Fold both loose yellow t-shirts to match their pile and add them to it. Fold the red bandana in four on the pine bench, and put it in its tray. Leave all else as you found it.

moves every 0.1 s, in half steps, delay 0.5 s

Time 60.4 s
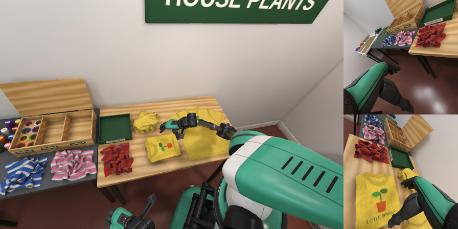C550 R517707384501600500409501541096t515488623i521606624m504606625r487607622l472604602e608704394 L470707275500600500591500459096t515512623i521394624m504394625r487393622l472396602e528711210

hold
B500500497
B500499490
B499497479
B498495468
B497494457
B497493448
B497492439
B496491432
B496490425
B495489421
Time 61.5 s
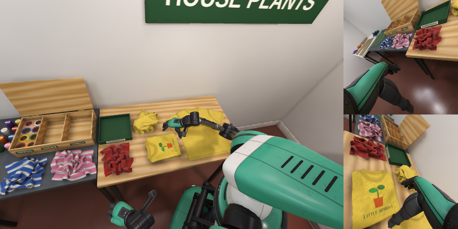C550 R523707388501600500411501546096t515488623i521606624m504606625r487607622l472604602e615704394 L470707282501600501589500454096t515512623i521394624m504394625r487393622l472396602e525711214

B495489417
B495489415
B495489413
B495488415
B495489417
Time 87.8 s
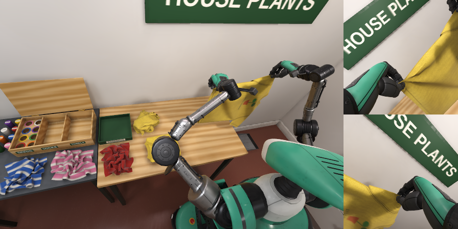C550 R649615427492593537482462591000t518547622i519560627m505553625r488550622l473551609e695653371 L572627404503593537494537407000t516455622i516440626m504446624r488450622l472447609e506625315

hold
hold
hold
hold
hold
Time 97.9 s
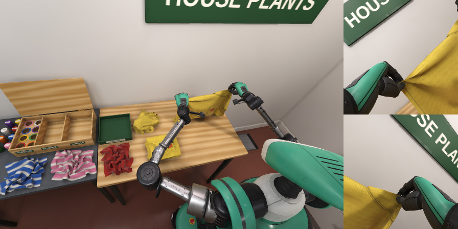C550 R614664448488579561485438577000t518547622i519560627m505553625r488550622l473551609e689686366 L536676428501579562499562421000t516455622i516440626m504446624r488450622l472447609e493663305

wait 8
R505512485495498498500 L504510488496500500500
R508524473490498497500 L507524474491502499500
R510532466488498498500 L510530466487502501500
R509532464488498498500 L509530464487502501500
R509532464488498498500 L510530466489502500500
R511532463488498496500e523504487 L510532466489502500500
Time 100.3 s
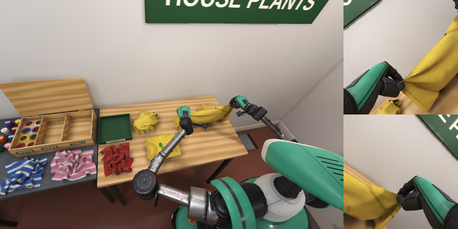C550 R619681430489589544479455587000t518547622i519560627m505553625r488550622l473551609e699690359 L541692410502589545496545411000t516455622i516440626m504446624r488450622l472447609e490663296

R511534459488496496500 L510534461487502501500
R511534459488496496500 L512534461487502501500
R511536457488496496500 L512534461487502501500
R511536459488496496500 L512534461487502501500
R511536457488496496500 L511536459487502501500
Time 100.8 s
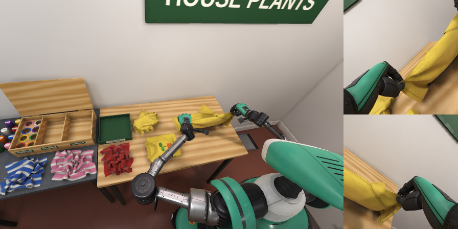C550 R622690420491593534476464590000t518547622i519560627m505553625r488550622l473551609e703692354 L543700401502593536494536407000t516455622i516440626m504446624r488450622l472447609e489662293

R511536457488496496500 L511536459487500501500
R511536459488496496500 L512534461487500501500
R512534461488496496500 L509532464487502501500
R510532461490494496500e523492482 L510532466487502501500
R509532464490496496500e522490485 L509530468487502501500
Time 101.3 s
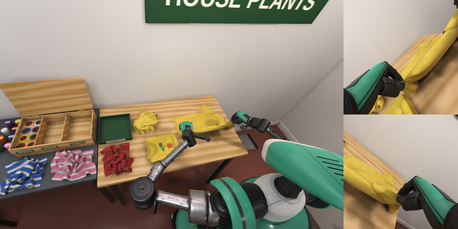C550 R625700409493597524472475592000t518547622i519560627m505553625r488550622l473551609e709693349 L546709390501597525492525404000t516455622i516440626m504446624r488450622l472447609e488663289

R508532467488496496500e516494487 L508528471487502501500
R509530468488496496500 L507526475489502500500
R508530471490496496500 L508524477491500499500
R507528474492496497500 L507522480491500499500
R507526475493498499500 L505520481492500501500
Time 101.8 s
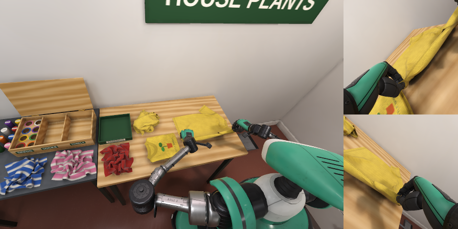C550 R627708398495599515467484593000t518547622i519560627m505553624r488550622l473551609e714693344 L549718380501599515491515401000t517455622i516440626m504446624r488450622l472447609e488664286

R508524477493498499500 L504520483494500500500
R506524478495498498500 L504518483494500500500
R504524479494496496500 L505518485494500500500
R503522481494496496500 L506516487494500500500
R505520485495498498500 L504514490
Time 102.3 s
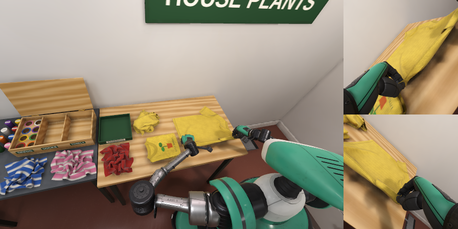C550 R629716390498600506464493593000t518547622i519560627m505553624r488550622l473551609e718692340 L551724374501600506491506401000t517455622i516440626m504446624r488450622l472447609e488665286

L502508495496500501500
R502504495 L499502498498500501500
hold
R500500500
hold
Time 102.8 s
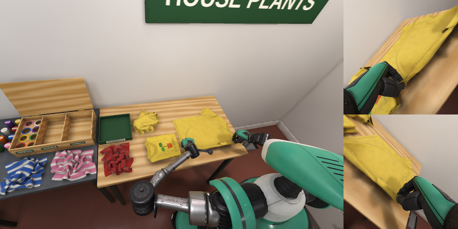C550 R631722385500600501462499592000t518547622i519560627m505553624r488550622l473551609e721692337 L552729370500600501491501400000t517455622i516440626m504446624r488450622l472447609e488666286

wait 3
R495490515497500499500 L499496507498498501500
R492482529495502498500 L497492514494498500500
R490480539492502497500 L495490519492498501500e503492525
R490484539492502497500 L495492519492498501500
R490486539492502497500 L495494519494498500500
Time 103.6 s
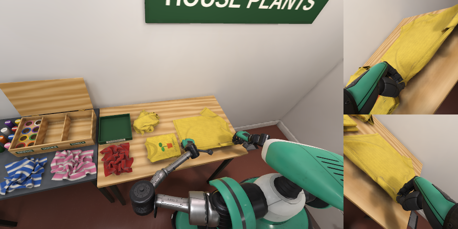C550 R631723384500600500462500592000t518547622i519560627m505553624r488550622l473551609e721691336 L552730370500600500491500400000t517455622i516440626m504446624r488450622l472447609e488666286

R491490536493502499500 L497496519494498500500
R489492537495502498500 L495496519494496500500
R490496539495504498500 L495498519492496501500
R490500540492504497500 L496500521491498499500
R490506540490504496500 L494502522489498500500
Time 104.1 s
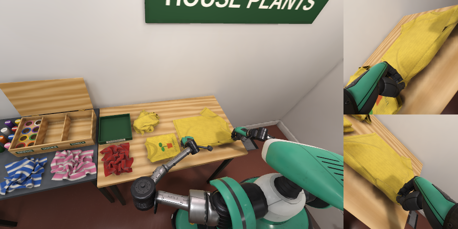C550 R629720391502600496463505593000t518547622i519560627m505553624r488550622l473551609e715693342 L551728373499600495492495400000t517455622i516440626m504446624r488450622l472447609e489665290

R489510541490504496500 L494504524487498501500
R489514543490504496500 L494504524487498501500
R489518543490504496500 L494506524487496501500
R490520540490504496500 L494508522489496500500
R490520534490504496500 L494508522489498500500
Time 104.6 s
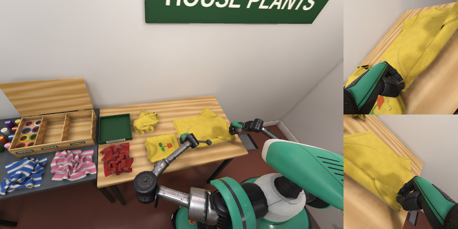C550 R627719400504599489465512593000t518547622i519560627m505553624r488550622l473551609e707695348 L550728377499599488494488401000t517455622i516440626m504446624r488450622l472447609e491666296

R490520530490504496500 L494508517489498500500
R493520526490504497500 L495508515489498500500
R494520524493504499500 L498510512492498501500
R495520519493504499500 L498510512492498501500
R495520519495504498500 L497510510494498500500
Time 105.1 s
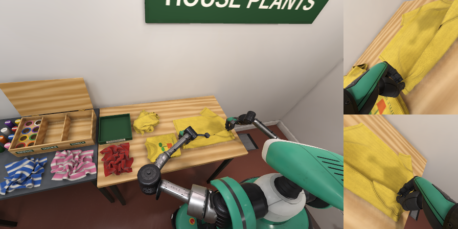C550 R624723410507597479469522592000t518547622i519560627m505553624r488550622l473551609e698696355 L548729383499597478497478403000t517455622i516440626m504446624r488450622l472447609e494667304

R496522517495504498500 L497510510494500500500
R497522514493504499500 L497512510494500500500
R496522512493502499500 L497512508492498501500
R497522510495502498500 L498512505494498500500
R500514504497502499500 L501506502496500500500
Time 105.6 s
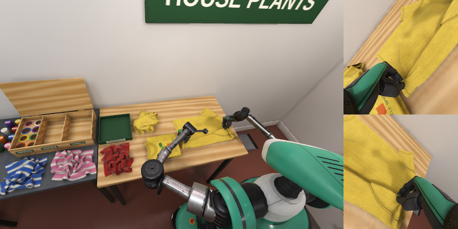C550 R623728417509595470473531591000t518547622i519560627m505553624r488550622l473551609e691696359 L547732387499595469499469405000t517455622i516440626m504446624r488450622l472447609e497668309

hold
L500498500500500500500
hold
R500500500
hold
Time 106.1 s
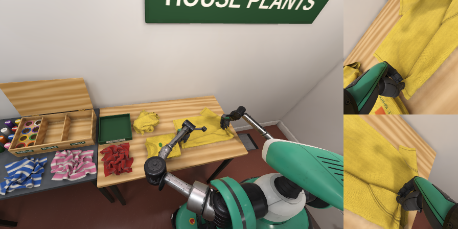C550 R622734420510593464476537590000t518547622i519560627m505553624r488550622l473551609e686696360 L547735389499593463500463407000t517455622i516440626m504446624r488450622l472447609e499669313

hold
R500500500
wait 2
R500500500503500501500t501522488i501478491m500494497l500501500 L500498500504500499500t502478488i504521492m501506497r500499500
R500498500507500501500t499510496i502486495m500498499r500503500l500504500 L500498500508500499500t500490496i504515495m500502499r500496500l500496500
R500498500510500503500t498493501i502496498m500505500r500507500l499509500 L500498500509500501500t498505501i502503498m500496500r500492500l500493500
R498498501510500503500t497489503i501497499m500505501r500508500l500505500 L500498500509500501500t496510502i500501499m500495501r500492500
R499498503510500503500t496482503i500502499m500510501r500507499l500506500 L499500503511500500500t496515502i500497499m500491501r500492500l500494500e492494490
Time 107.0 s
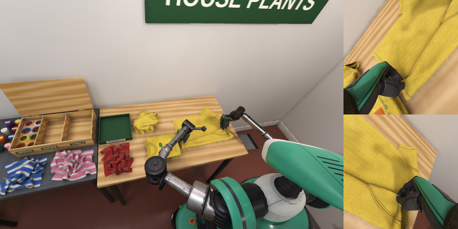C550 R622735420509593464476537590000t518547622i519560627m505553624r488550622l473551609e686696360 L547735389500593463499463407000t517455622i516440626m504446624r488450622l472447609e499669313

R500498504510500503500t497488502i500501499m499505501r500504500l500504500 L499500503511500500500t498512502i501497500m500495501r500496500l500496500
R500498504510500503500t499491500i500507500m500507500r500508500l500507500 L498498505511500500500t499509501i500494500m500494500r500494500l500492500
R499498507510500503500t500500499i500502500m500501500r500503501l500504500 L498498505509500501500t500502500i500497500m500498500r500496500l500495500
R499498507510500503500t500496499i500507500m500505500r500507500l500508500 L498498505509500501500t501504500i500494500m500495500r500494500l500493500
R499498507510500503500t500499500i500502500m500502500r500502500l500504500 L498498505511500500500t501501500i500497500m500498500r500497500l500497500
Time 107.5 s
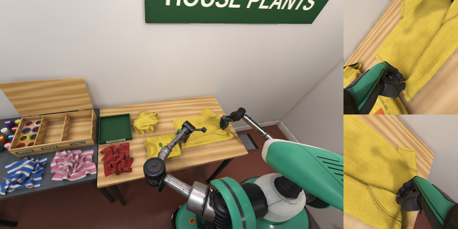C550 R622735421508595469476532592000t517542623i521558626m504556624r488555622l472558609e688697359 L547735389500595468499468405001t516459623i520442625m504443624r488443622l472442609e498669312

R498498505510500503500t500493500i500507500m500507500r500507500l500508500 L499498507511500500500t500506500i500494500m500494500r500494500l500494500
R498498505510500503500t500498500i500502500m500502500r500503500l500502500 L497498508511500500500t500502500i500498500m500498500r500498500l500498500
R499498507510500503500t500493500i500506500m500506500r500507500l500506500 L497498508509500501500t500506500i500494500m500494500r500494500l500494500
R497498510510500503500t500498500i500502500m500502500r500502500l500502500 L497498508508500499500t500502500i500498500m500498500r500498500l500498500
R498494512507500501500t500495500i500505500m500505500r500505500l500505500 L497494510508500499500t500505500i500496500m500496500r500496500l500496500
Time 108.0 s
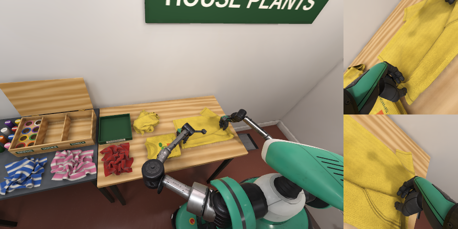C550 R621734422506597477475523594018t515530624i521563625m504563625r488563622l472565609e690698358 L546735391500597476499476403020t515471624i521436625m504436625r488435622l472433609e496669309

R496492512507498501500t500498500i500502500m500502500r500502500l500502500 L498490512508500499500t500503500
R497484514505498502500t500497500i500503500m500503500r500503500l500503500e502490506 L498486512507498501500t500503500i500497500m500497500r500497500l500497500
R495480515505498502500t500498500m500502500r500502500 L497480514507498501500t500502500
R497474519507498501500t500498500i500502500l500502500 L498474516506498500500m500498500r500498500
R495476519507498501500t500498500i500502500m500502500r500502500l500502500 L499474518506500500500t500502500i500498500m500498500r500498500l500498500
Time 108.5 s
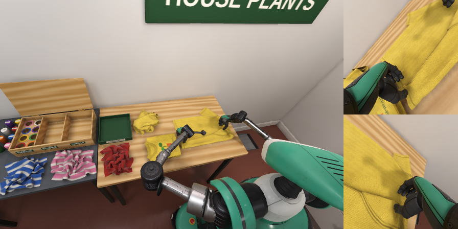C550 R620734425504599486475515596032t515523624i521570625m504570625r488571622l472573609e691699356 L545734393500599485499485401032t515477624i521429625m504429625r488429622l472427609e496669307

R494472522507498501500 L497474520506500500500
R492472523505498502500 L496474521506498500500
R493474525505496502500 L496474521504496500500
R493474526 L496474523504496500500
R492474529503498501500 L495474526
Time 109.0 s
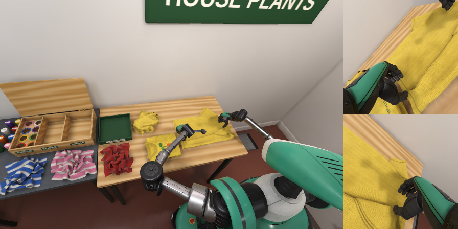C550 R620730429503600491473509596039t515520624i521574625m504574625r488574622l472576609e691697358 L545731397500600491501491400039t515480624i521426625m504426625r488425622l472424609e495669307

R490472530503498501500 L493476526503496501500
R489472532503496501500 L492476527503496501500
R487470533504496500500 L492474529504496500500
R488470535 L491474532504496500500
R486468536503498501500 L492474533
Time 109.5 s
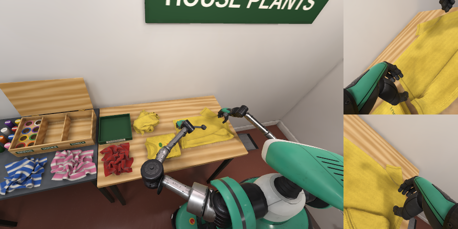C550 R618724435501600496471505596041t514519624i521575625m504575625r488576622l472578609e688694361 L544724402500600496502496400042t514481624i521424625m504425625r488424622l472422609e496667309

R485468538503496501500 L493474535502496499500e511486522
R487468538504496500500 L492474533502496499500
R493480525 L494484522503496501500
hold
R500498500
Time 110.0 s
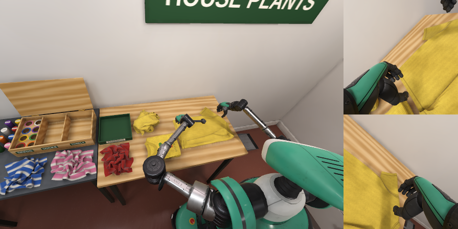C550 R615717443501600498468502595041t514519624i521575625m504575625r488576622l472578609e682690365 L542718410500600498506498400042t514481624i521424625m504425625r488424622l472422609e498666313

hold
hold
hold
hold
B505500501
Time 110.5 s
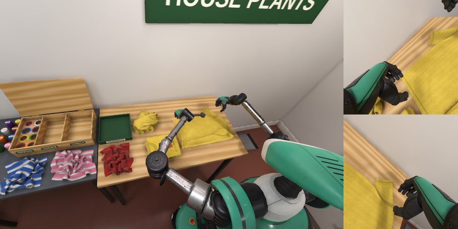C550 R612711451501600500466501594041t514519624i521575625m504575625r488576622l472578609e677685369 L541714417500600500508500400042t514481624i521424625m504425625r488424622l472422609e500664317

B513501501
B522501502
B527501502
L498504505 B528500502
B525500502
R501496497501500502500 B517500502
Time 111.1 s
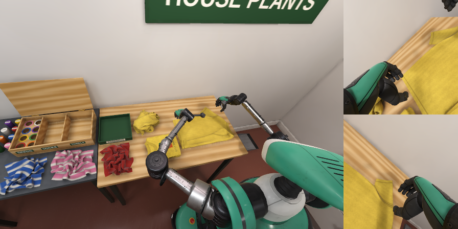C550 R612711451501600500466500594041t514519624i521575625m504575625r488576622l472578609e677686369 L540713417500600500508500400042t514481624i521424625m504425625r488424622l472422609e500664318

R502494495 B508500501
hold
hold
hold
hold
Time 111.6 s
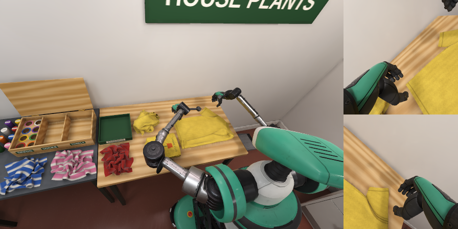C550 R607712465501600500466501594041t514519624i521575625m504575625r488576622l472578609e673686381 L536714430500600499509499400042t514481624i521424625m504425625r488424622l472422609e497664329

hold
R490516506500502500500m500499500 L497514503500498500500i500501500m500501500r500501500l500501500
R480530510500504500500t501501500r500499500l500499500 L494526507500494500500t501499500i500502500
R474540510500504500500i500499500 L493536509500492500500t501495500i500501500
R475540512500504500500i500498500m500499500r500498500l500498500 L491534510500492500500t500498500i500501500m500501500r500502500l501501500
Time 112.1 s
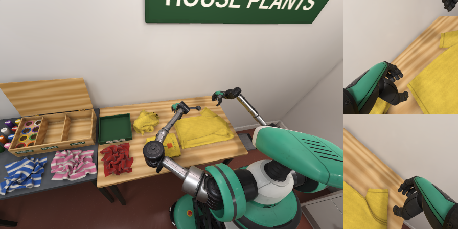C550 R607711465500600500466500594041t514519624i521575625m504575625r488576622l472578609e672686383 L536713430500600500509500400042t514481624i521424625m504425625r488424622l472422609e496664330

R478540511500504500500t500504500m500499500 L492534507500492500500t500496500i500501500m500501500
R480536510500506500500t500501500m500498500 L494532507500492500500t500493499i500504500m500503500l500502500
R482534509t500504500i499498500r500499500 L494530507500492500500t500499500i500499500m500501500
R484532509502504499500t500500501i500499500r500499500l501499500 L495528504500492500500t500502500i500501500m500501500r500501500
R487532505500504500500t500503500i500498500 L497528503502492499500
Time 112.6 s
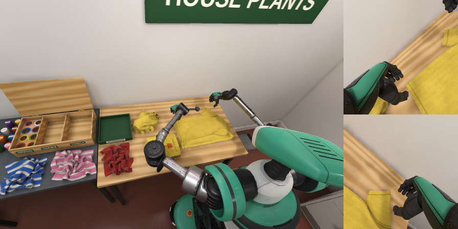C550 R603717467500600500468500595040t515520624i521575625m504574625r488575622l472577609e669686383 L534719432500600500513500401039t515479624i521426625m504425625r488425622l472423609e497666331

R489530504500506500500t499500500i500499500r500498500l500498500 L497526503503492501500t500502500i500502500m500501500r500502500l500501500
R493528503m500499500 L497526503501492502500t500496500i500501500
R496526501502504499500t500499500r500499500l500499500 L498524501500494500500t500499500m500501500
R498526501 L500524500500496500500t500496500i500501500m500501500
R498524501501502502500 L500522500t500502500
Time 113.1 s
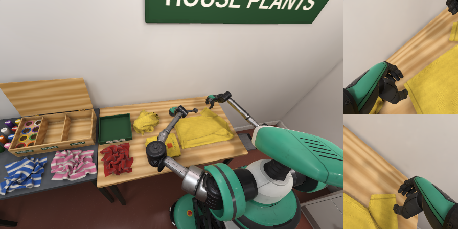C550 R599726470500600500471500596035t515522625i521572625m504572625r488573622l472575609e662687383 L533727433500600499520499402035t515477624i521427625m504427625r488427622l472425609e499669333

R500524500 L500522500e503502503
R502524499 L500520500
R500520500 L500518500
R500516500 L499518498
R500510500 L500510500
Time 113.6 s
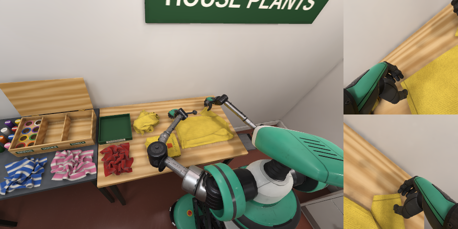C550 R597734470500600500475500597034t515523624i521571625m504572625r488572622l472574609e659689382 L532734434500600500525500403032t515475624i521429625m504429625r488429622l472426609e500672334

hold
L500506500
hold
hold
R501506497t500504500i500498500m500499500r500495500l500495500 L500506496i500499500r500503500l501504500
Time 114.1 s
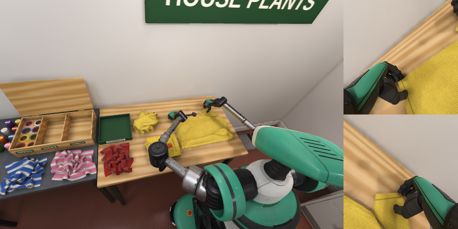C550 R597738470500600500475500597034t515522624i521571625m504571625r488572622l473574609e658690381 L532738434500600500525500403033t515478624i521429625m504429625r488429622l472426609e501673334

R502506495t501513497i500494499m500497499r500494500l500494500 L501506493t501489498i500505499m500503499r500505500l501506500
R503504492t502524493i500488497m500493498 L501504493t502478494i500511497m500506498
R503504492t504532488i499483495m500490497r500497500l500497500 L501504493t504469489i499517495m500509497r500503500
R501504493i499486496r500497500l500497500 L500502494t503474490i499514496m500508498r500503500l500503500
R501502493t502514494i500490497m500493499r500496500l500496500 L501500493t502485494i500510498m500507499r500504500l500504500
R501498493t502513495i500489497r500496500l500496500 L501498493i500510498m500505500r500505500l500505500
R502498495t502513494i500488496m500495499r500496500l500496500 L502500495t502488495i500512497m500505500r500505500l500505500
R502500495t502514494i499486496m500495500r500496500l500496500 L502500495t502486494i499513496m500505499r500505500l500505500
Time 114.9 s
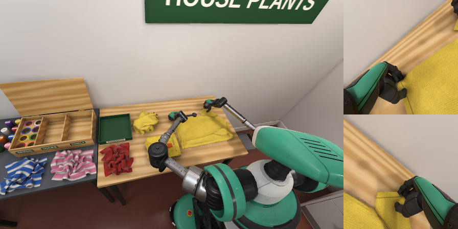C550 R597739469500600500475500597019t515533622i521566624m504568624r488566622l472568609e659691381 L533738433500600500525500403021t515469622i521434624m504432624r488433622l473431609e501674334

Rt502515493i499485495m500495499r500496500l500496500 Lt502485493i499514496m500505499r500504500l500504500
R500500496 L502500495t502484493i499515495m500505499r500504500l500504500
Rt502516492i499484495m501495499r500497500l500497500 L500502496t502484492
R501502497t502517491i499483494 Lt502482491i500516494m501506498r500503500l500503500
R501502497m501495498 L499502498t502482491i500517494
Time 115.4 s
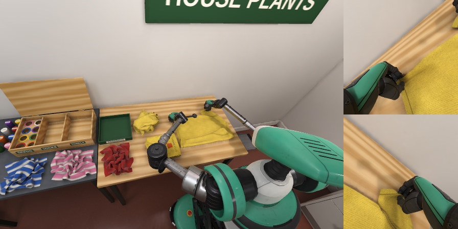C550 R598739468500600500475500597000t517547619i521561624m504559623r488561622l472563609e661692380 L533739431500600500525500403000t517454619i521440624m504441623r488438622l473436609e500674332

R501502497t502519491i500482494m500494498r500498500l500498500 Lr500502500l500502500
L501502497t502481491i499518494m500506498
Lt502481490i499518493r500501500l500501500
Rt502520490i498481493m500493498r500498500l500498500 Lt502480490m500507498r500501500l500501500
Rt502521489i498481492 Li500519492m500507497r500502500l500502500
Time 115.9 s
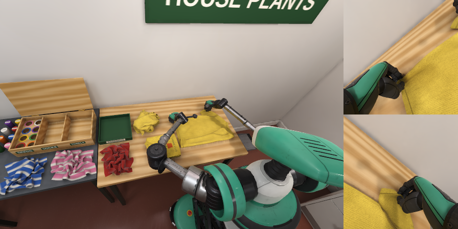C550 R598739467500600500475500597000t517547620i520560625m504557623r488556622l472558609e661693380 L533738431500600500525500403000t517453620i520440624m504444623r488444622l473442609e500674332

Rr500498500
Ri499480492m501493497l500499500 Lt502479489i499520492m500507497
Ri498480492 Lm501507497r500501500l500501500
Rr500499500
Rl501499500
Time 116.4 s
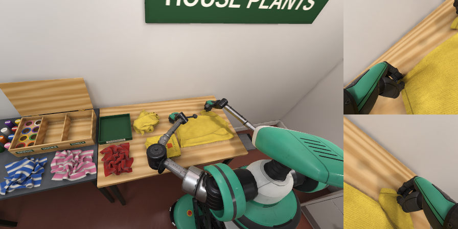C550 R598739467500600500475500597000t517547620i522560626m504556624r488554622l472556609e662693380 L533738430500600500525500403000t517453620i520440625m504444624r488446622l472444609e499674332

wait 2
R501490497 L499498498
R500478496 L499490498i498521492
R502466495 L501484497
R501462493t502522488 L503480497r500501500
R504462488 L501482493m500507497l500501500
